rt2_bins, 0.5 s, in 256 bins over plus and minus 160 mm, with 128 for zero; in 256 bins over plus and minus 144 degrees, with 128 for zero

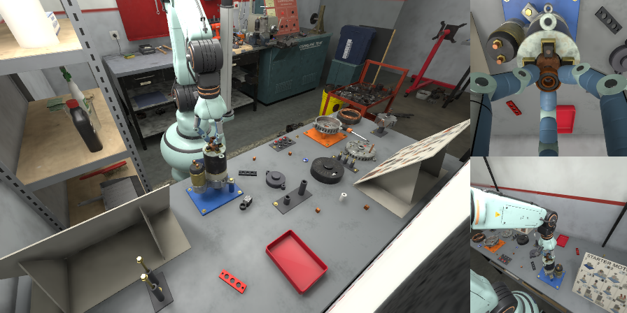R 291 -56 262, 0 0 -100, 49 87 0, 18, tips 0 -18 146, 15 10 146, -14 8 145. Base. Camera 803 -302 658, -64 41 -65, 55 84 -1

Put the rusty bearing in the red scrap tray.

0 128 128 135 128 128 128 249 128 128 128 128 128 128 128 128 128 128 128 128
